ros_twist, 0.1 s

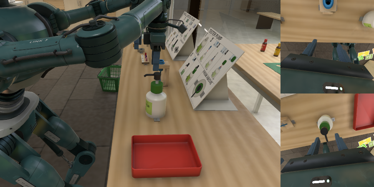R 509 3 1043, -1 0 -100, -1 -100 0, 50. L 453 273 1039, -1 0 -100, -21 -98 0, 67. Base. Camera 430 -680 1317, 3 86 -50, 100 -3 0

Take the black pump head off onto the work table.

right_twist: {linear: {x: 0.011, y: 0.014, z: -0.002}, angular: {x: 0.00, y: 0.00, z: 0.00}}
right_gripper: {position: 0.050}
left_twist: {linear: {x: 0.000, y: 0.000, z: 0.000}, angular: {x: 0.00, y: 0.00, z: 0.00}}
left_gripper: {position: 0.067}
cmd_vel: {linear: {x: 0.000, y: 0.000}, angular: {z: 0.00}}
